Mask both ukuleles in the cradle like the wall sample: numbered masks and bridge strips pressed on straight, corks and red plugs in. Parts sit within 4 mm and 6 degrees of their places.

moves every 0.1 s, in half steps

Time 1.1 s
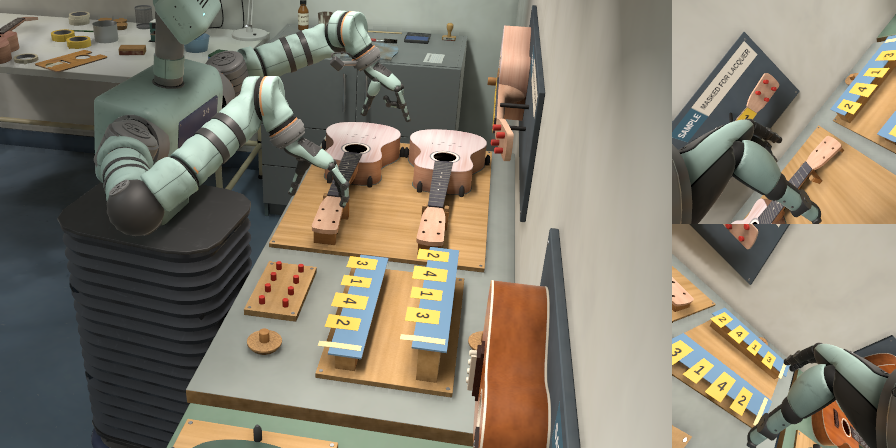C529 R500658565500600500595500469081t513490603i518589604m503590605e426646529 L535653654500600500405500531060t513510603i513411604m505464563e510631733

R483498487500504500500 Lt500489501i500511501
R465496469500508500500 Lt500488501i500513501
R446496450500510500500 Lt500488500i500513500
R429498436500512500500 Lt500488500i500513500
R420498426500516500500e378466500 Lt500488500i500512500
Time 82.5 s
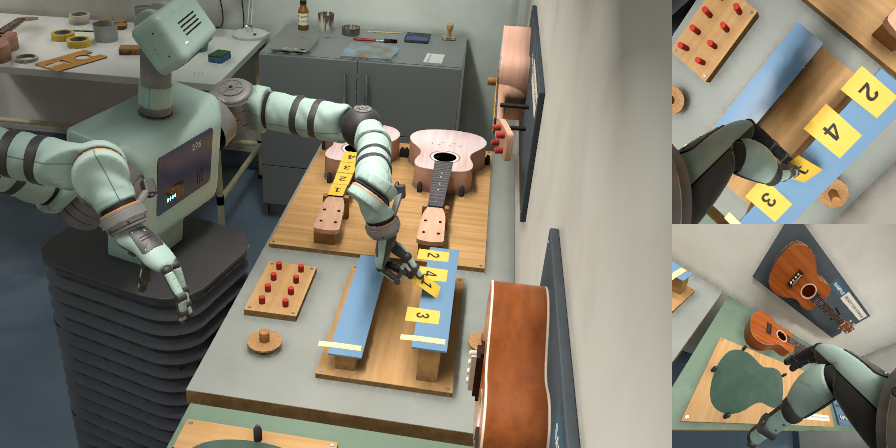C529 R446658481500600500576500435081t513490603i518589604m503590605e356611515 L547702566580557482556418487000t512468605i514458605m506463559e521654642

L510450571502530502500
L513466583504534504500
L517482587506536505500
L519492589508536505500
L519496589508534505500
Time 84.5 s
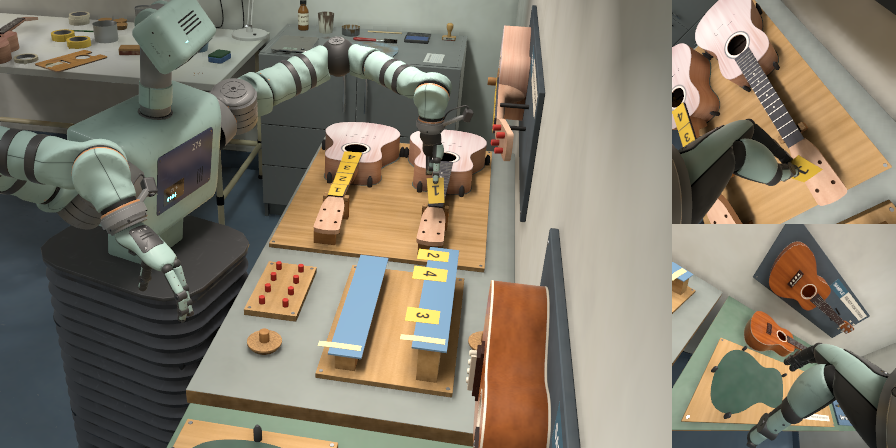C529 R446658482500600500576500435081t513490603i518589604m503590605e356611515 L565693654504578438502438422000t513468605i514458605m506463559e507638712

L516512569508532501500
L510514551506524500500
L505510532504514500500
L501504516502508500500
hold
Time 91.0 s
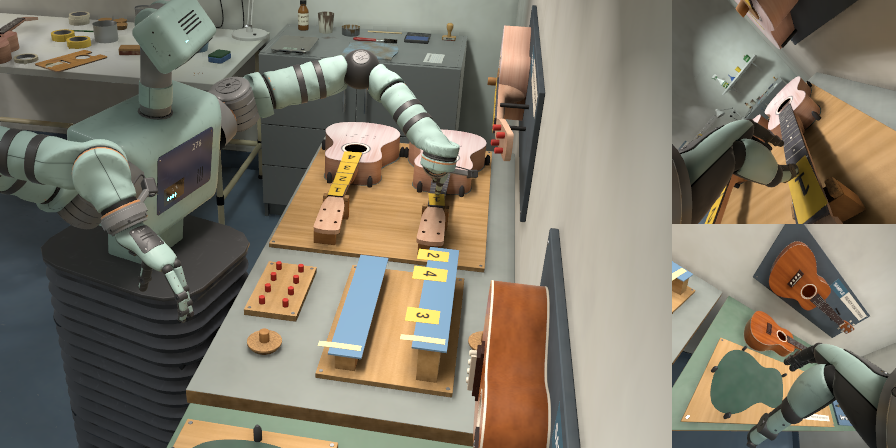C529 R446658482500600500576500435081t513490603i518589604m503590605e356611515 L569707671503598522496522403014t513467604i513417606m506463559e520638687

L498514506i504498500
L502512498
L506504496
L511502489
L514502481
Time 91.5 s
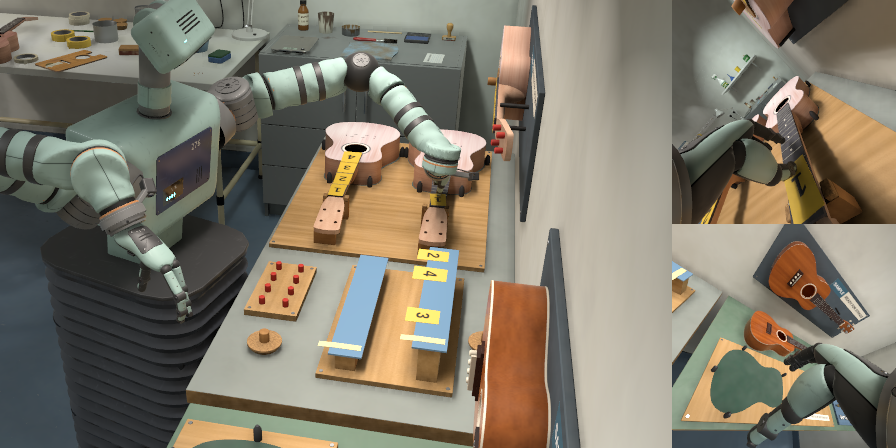C529 R446658481500600500576500435081t513490603i518589604m503590605e356611515 L571709671503597522496522403011t513463603i517415606m506463559e521639685

L506502469
L497500462
L491500461
L489500465
L480500478e501494486
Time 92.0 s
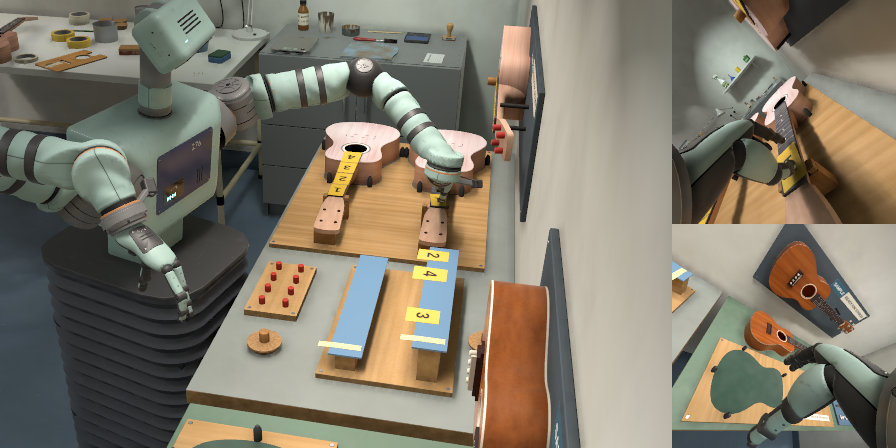C529 R446658481500600500576500435081t513490603i518589604m503590605e356611515 L571709661503597522496522403010t514462602i517415606m506463559e523640678

L475498490e498484494
L478488506e494478504
L486480523e493484519
L492484549i501500500e489488539
L495496567
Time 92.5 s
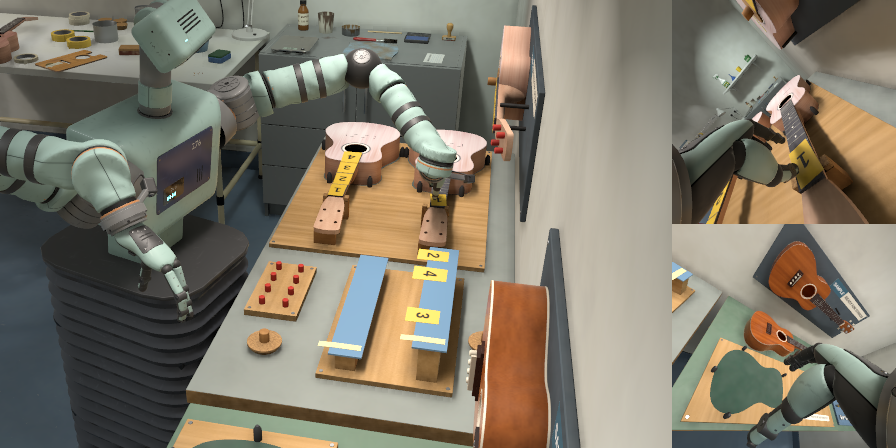C529 R446658481500600500576500435081t513490603i518589604m503590605e356611515 L566706665503598522496522403015t513467604i517415606m506463559e521635682

L498508552
L500516528
L498512504
L495504488
L494504470
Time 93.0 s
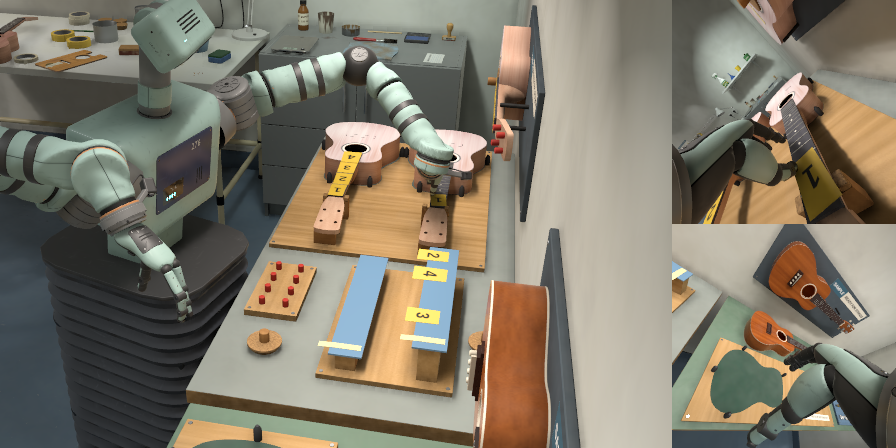C529 R446658481500600500576500435081t513490603i518589604m503590605e356611515 L566709671503598522496522403011t514463603i518415606m506463559e520636687

L492502456
L490500453
L490498457
L494486472
L497470486
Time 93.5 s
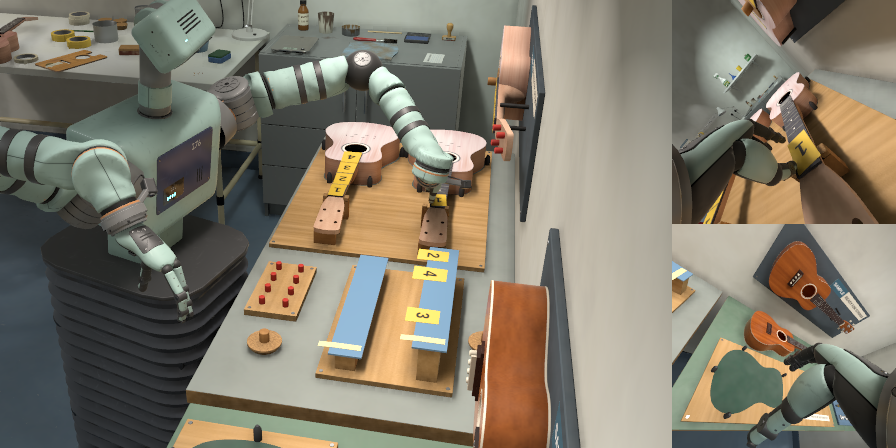C529 R446658481500600500576500435081t513490603i518589604m503590605e356611515 L564708661503597522496522403013t514465603i518415606m506463559e522636679

L501450486
L504436478
L506444475
L505464482
L501482492
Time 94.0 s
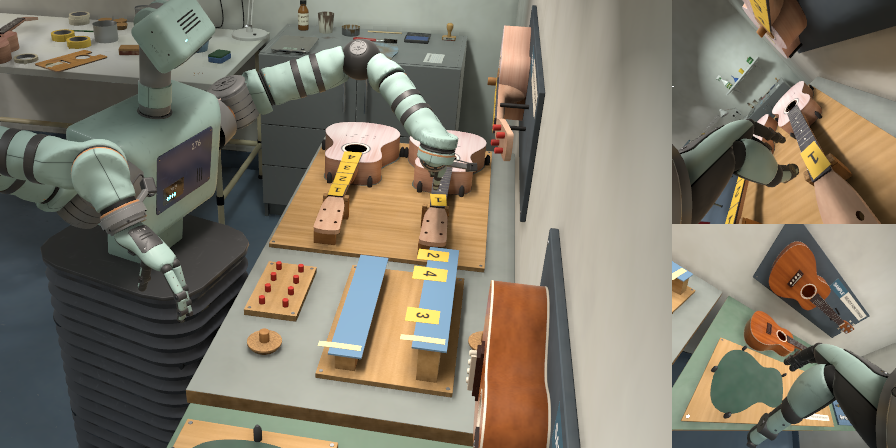C529 R446658482500600500576500435081t513490603i518589604m503590605e356611515 L566696656503598522496522403015t513467604i518415606m506463559e520628675

hold
hold
hold
hold
hold
hold
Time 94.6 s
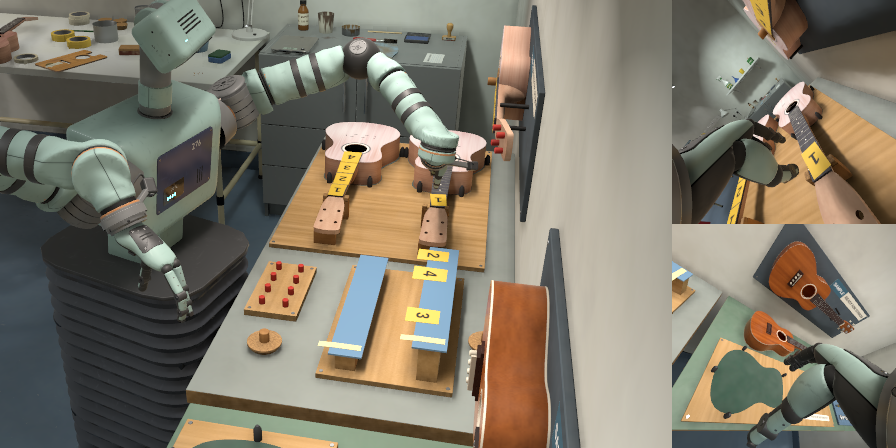C529 R446658482500600500576500435081t513490603i518589604m503590605e356611515 L566695655503598522496522403015t513467604i518415606m506463559e520628675

hold
hold
L494498495496496496500t500511501i495505500m500500504
L489498487490488495500i495511500
L484496475485482491500i496511499
L481496465481476490500i499509499
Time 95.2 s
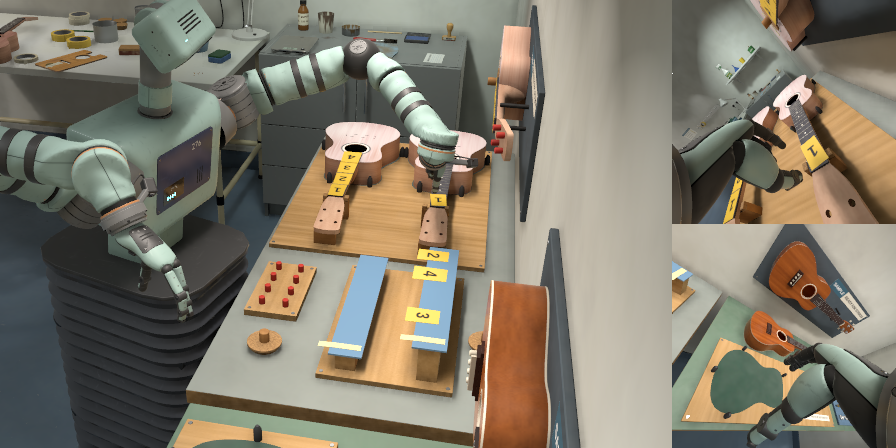C529 R446658482500600500576500435081t513490603i518589604m503590605e356611515 L564695653504598517502517402019t513476605i513424606m506464562e520628675

L479498464477474490500i500510500
L477498464477474488500i500512500
L477498462477474488500i500512500
Re502504496 L477500462477474488500t500496499i500503500e505526512
L477500462477472488500t501485495i501513497m500500498e505530514
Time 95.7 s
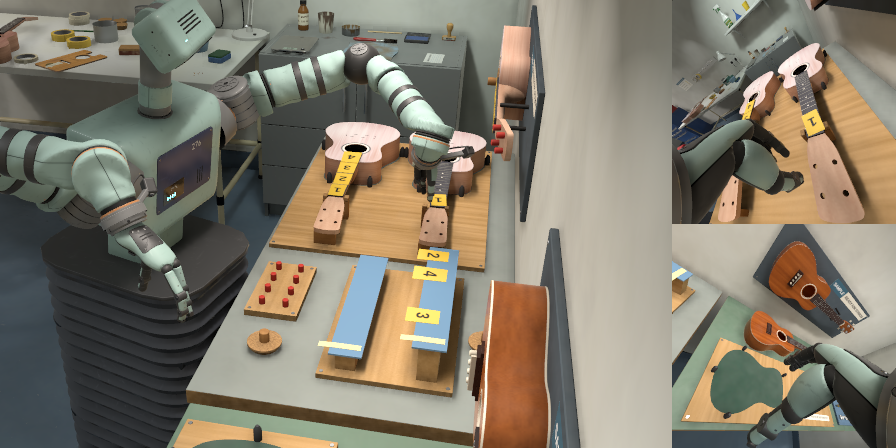C529 R446658481500600500576500435081t513490603i518589604m503590605e356611515 L559695640515599497529493405013t513477605i513440605m506463562e521633678

L477498462477472488500t500499499i500503499m499500500
L477498462477474490500t500493497i501512497m500500499
L477498462477474490500t499509502i499497501m500500501
L477498462477474488500
L477498462477474488500
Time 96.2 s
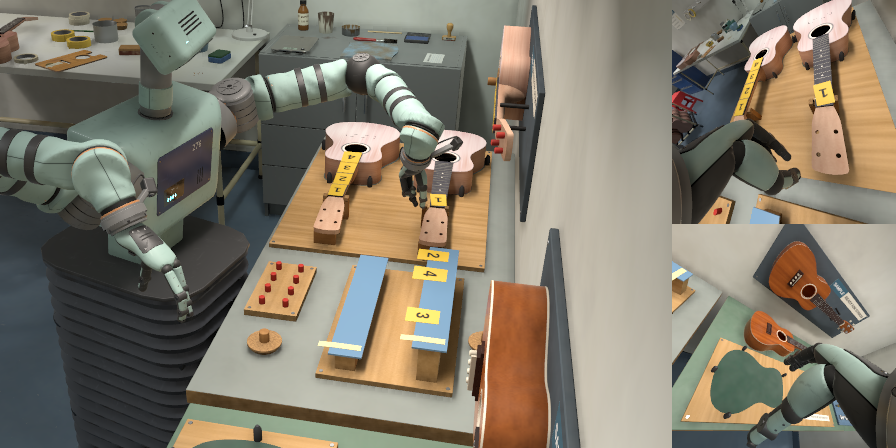C529 R446658481500600500576500435081t513490603i518589604m503590605e356612515 L553695629529594482550469419008t513475604i513445605m505464562e522640682

L477498462477474488500
L477500462477474490500
L477500462477474490500
L477500462477472488500
L477500462477472488500
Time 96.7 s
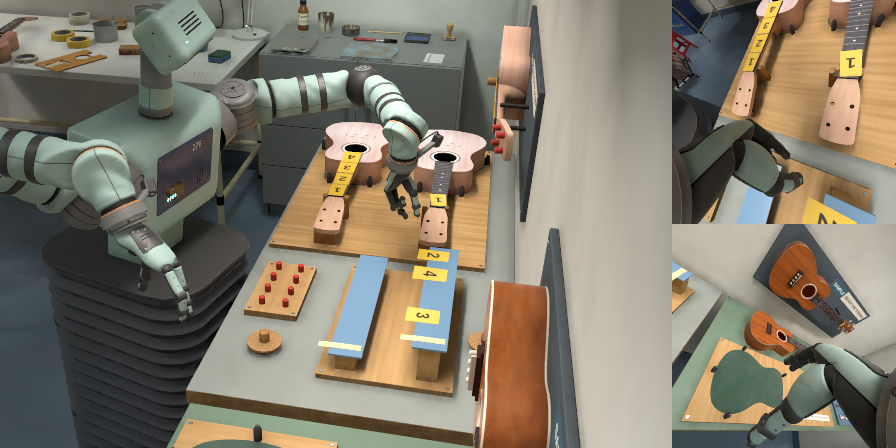C529 R446658481500600500576500435081t513490603i518589604m503590605e356612515 L548695618543586473562450440012t512478604i513444605m505463562e523648683

L477502462479474488500
L483510463481474486500
L489516467483474483500e503544486
L494524470486474481500
L498532474488472479500
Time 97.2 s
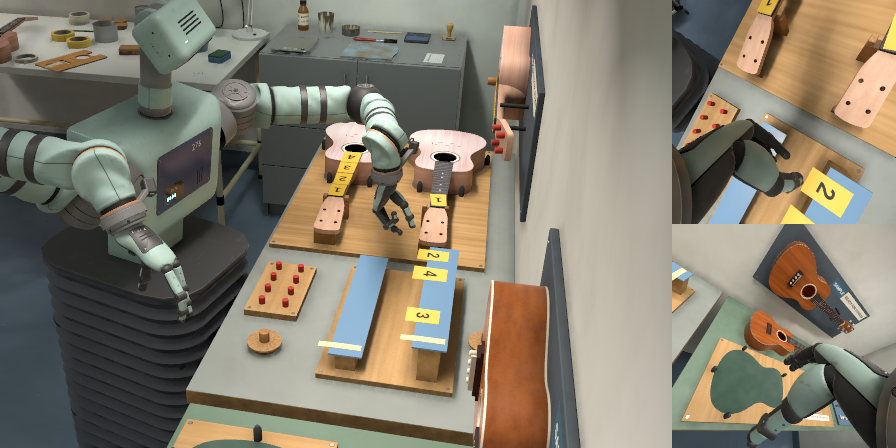C529 R446658481500600500576500435081t513490603i518589604m503590605e356611515 L544699607564572473565431469012t512478604i513443605m505463562e523658680

L502536478490472477500
L504536480490474479500e500526480
L503530484493480483500e501514482
L501520490495486488500e501506486
L500508496498492494500
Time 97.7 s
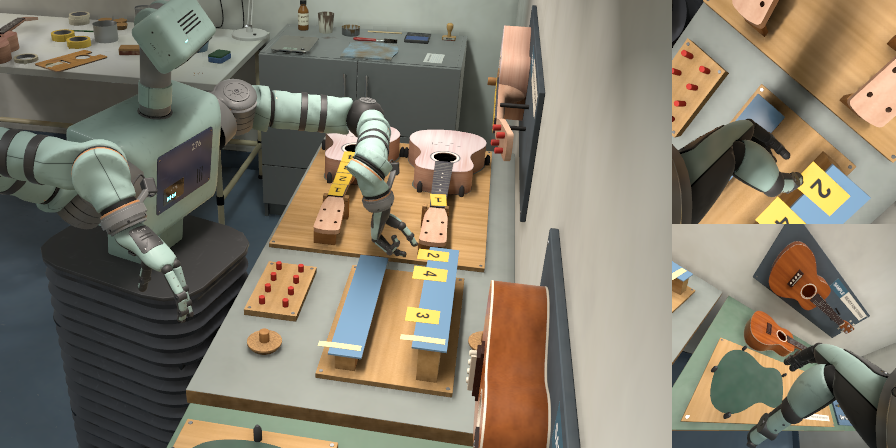C529 R446658481500600500576500435081t513490603i518589604m503590605e356611515 L546708602580558483557419488012t512478604i513443605m505463562e524664675

hold
hold
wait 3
L500498504
hold
hold
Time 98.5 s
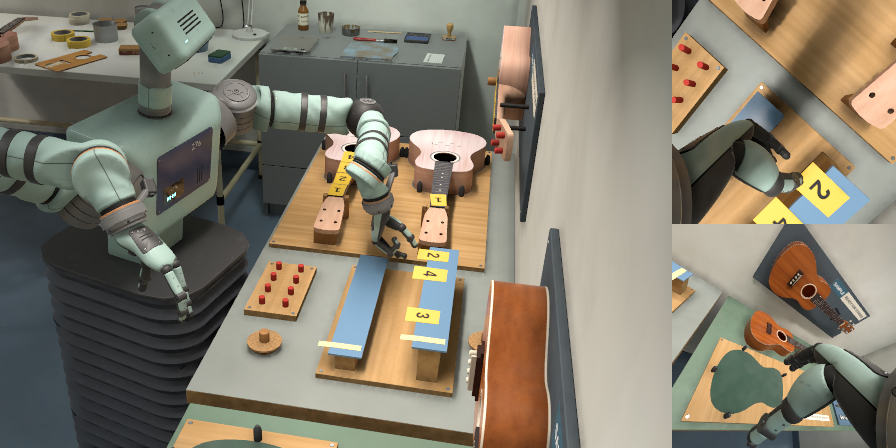C529 R446658481500600500576500435081t513490603i518589604m503590605e356611515 L546708602580557484556418489012t512478604i513443605m505463562e524664675

hold
L504498502t500495500i500504500
L512500499e502492496
L522502496t500495500i500504500e503486492
L530502498t500496500i500504500e501492492
L526500498t500496500i500504500
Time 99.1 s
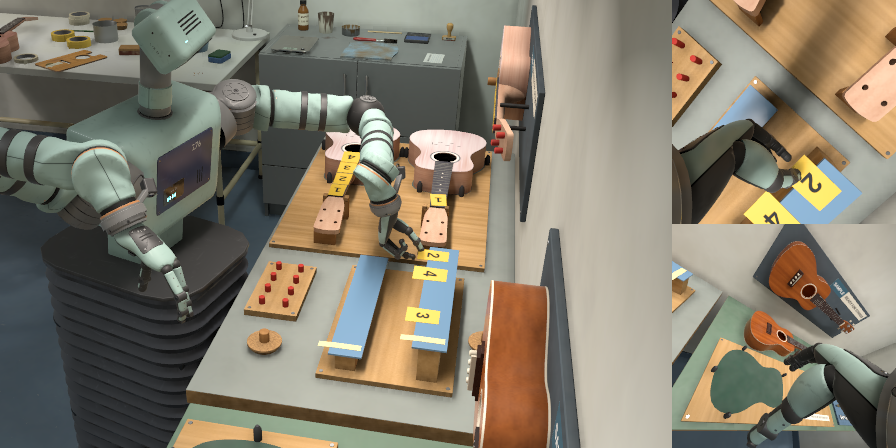C529 R446658481500600500576500435081t513490603i518589604m503590605e356611515 L551709601580558484557418489005t513473604i513448605m505463562e524662674

L516498499t500496500i500504500
L506498502t500496500i500504500
Lt500496500i500504500
Lt500496500i501505500
Lt500496500i501505500
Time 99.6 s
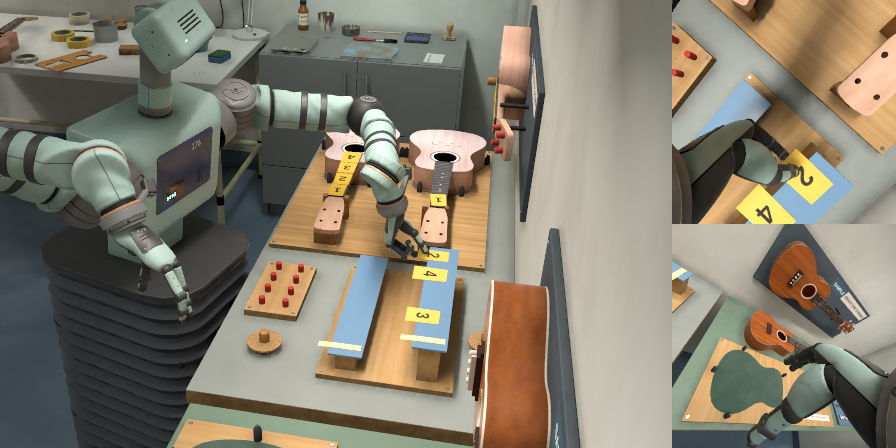C529 R446658481500600500576500435081t513490603i518589604m503590605e356611515 L553709601580557484556418489000t513467605i514454606m505463562e524662674

Lt500498500i500503500
L500496502t500497499i500503499m500500499
L500488502i500502498m500500498
L502474504i500501499m500500497
L503456512500504500500i500499499
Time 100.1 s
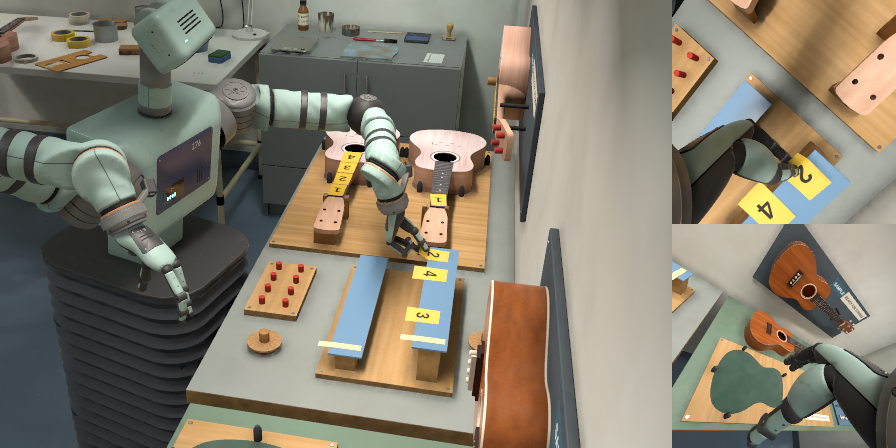C529 R446658481500600500576500435081t513490603i518589604m503590605e356611515 L554707601580557484556418489000t512467605i514458605m505463560e524660674

L504444526500510500500i500499499m500500498
L504444546500522500500
L507450562502530502500
L512466569504534504500
L514480571506534503500
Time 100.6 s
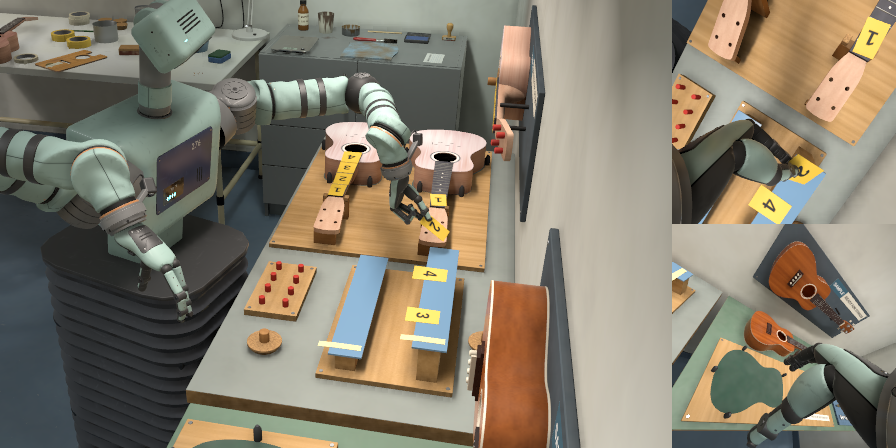C529 R446658482500600500576500435081t513490603i518589604m503590605e356611515 L555694613574559468554419476000t512467605i514458605m506463559e521652689

L516490571506534505500
L516494569508534505500
L516496569508534505500e474490550
L516496569508534505500t502496499i500498500e474492546
L516496569508534505500
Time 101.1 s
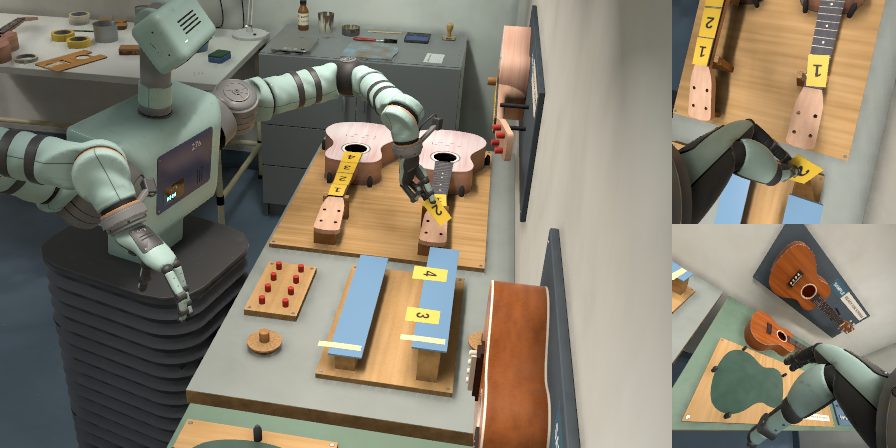C529 R446658481500600500576500435081t513490603i518589604m503590605e356611515 L559693629560564452547424456000t512467605i514458605m506463559e514648705

L516496567508534505500
L516496567508534505500
L516496567506534503500
L516496567506534503500
L516496567508534505500
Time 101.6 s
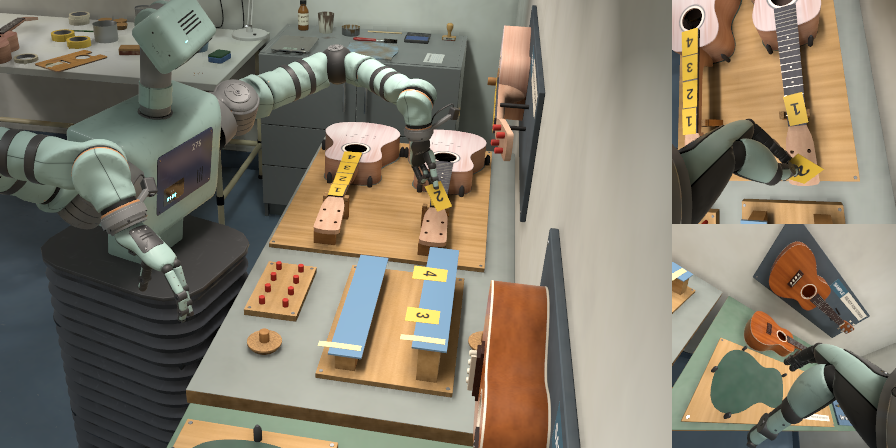C529 R446658482500600500576500435081t513490603i518589604m503590605e356611515 L564693649537571440531430436000t513467605i514457605m506463559e506644714

L515496565508534505500
L515496565508534505500
L518496567508536503500
L515496565508536503500
L515496563508534505500
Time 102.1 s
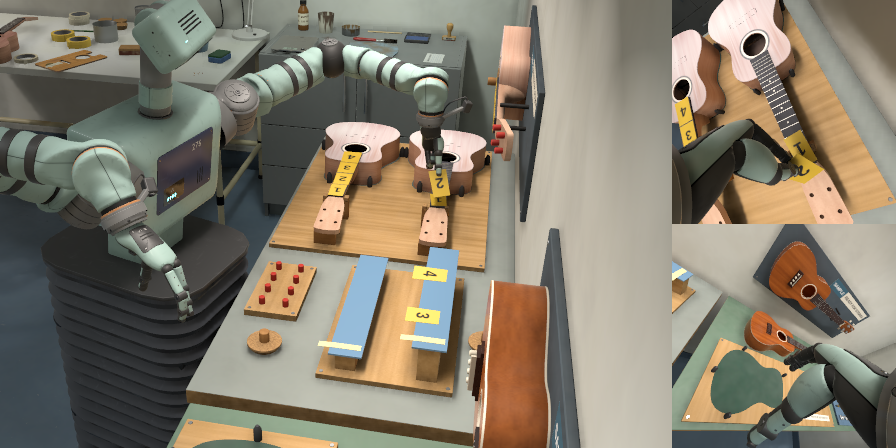C529 R446658482500600500576500435081t513490603i518589604m503590605e356611515 L568693665515576437513435425000t513467605i514457605m506463559e503641717

L515500563508534505500
L515506561508534501500
L513512557508534499500
L510512543508526499500
L504510528506518500500
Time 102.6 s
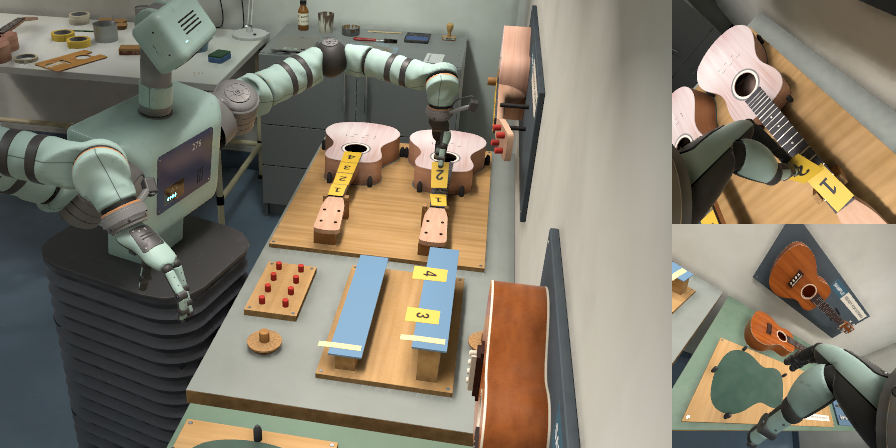C529 R446658482500600500576500435081t513490603i518589604m503590605e356611515 L572696682492581442489442420000t513467605i514457605m506463559e503641718

L501504514
hold
hold
hold
hold
hold
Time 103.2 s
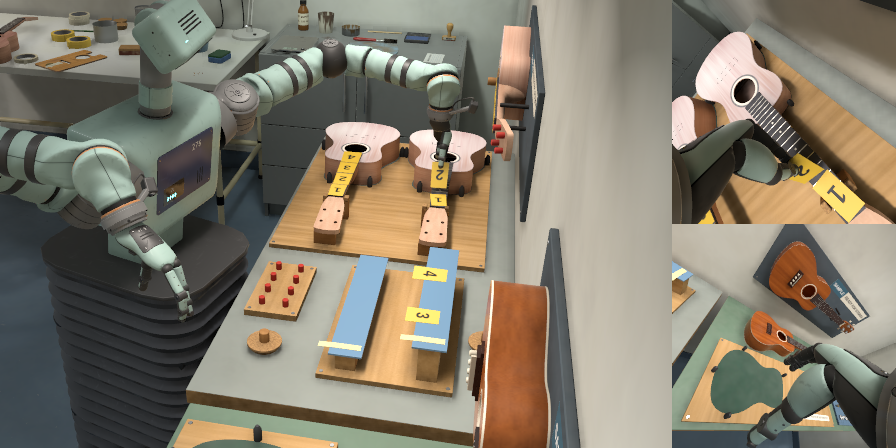C529 R446658482500600500576500435081t513490603i518589604m503590605e356611515 L572697684490582443485443419000t513467605i514457605m506463559e503642718

L498496496
hold
hold
hold
L498500496504496504500
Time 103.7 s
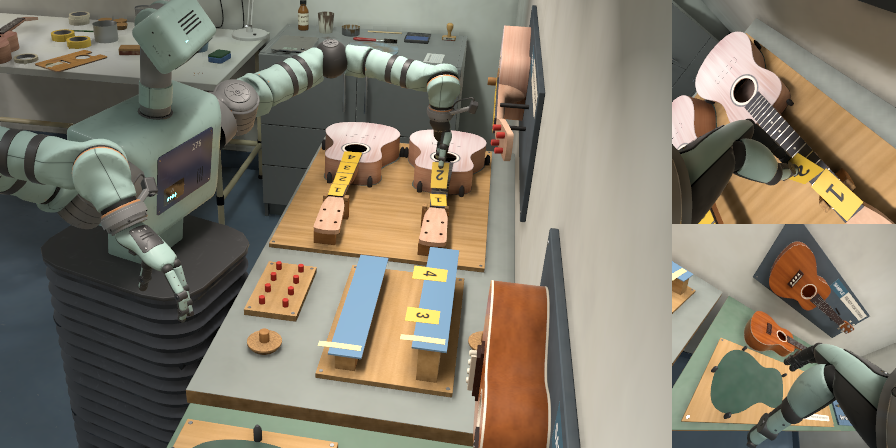C529 R446658482500600500576500435081t513490603i518589604m503590605e356611515 L572697684490582443486443419000t513467605i514457605m506463559e503642718

L499504492510492505500
L501508490517488507500
L501514490521486508500
L500518500524490504500
L501520510526496498500
